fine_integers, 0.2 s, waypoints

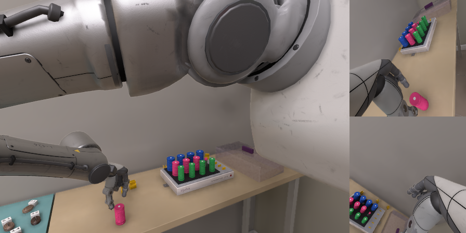R 485 -178 530, 0 0 -100, 100 0 0, 104, tips 9 -10 133, 25 112 135, 7 113 135, -11 113 131. L 466 312 86, 0 0 -100, -71 70 0, 29, tips 13 -19 134, 16 -82 135, 7 -47 80, -11 -43 72. Base. Camera -109 379 466, 88 -42 -21, -43 -90 -2
48483,-17825,53022,-22210,-22213,40,10370,876,-995,13308,2490,11223,13492,654,11267,13535,-1139,11307,13135,46624,31221,8577,-12147,28961,6,2926,1341,-1903,13387,1615,-8190,13543,673,-4709,8020,-1067,-4301,7159,0,0,0

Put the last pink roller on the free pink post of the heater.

48483,-17868,53017,-22212,-22215,23,10370,877,-993,13309,2491,11221,13493,655,11266,13535,-1140,11305,13136,46621,31176,7416,-12172,28990,-33,2238,1441,-2402,13387,1615,-7681,13543,670,-4741,7994,-1063,-4301,7080,-1,5,2
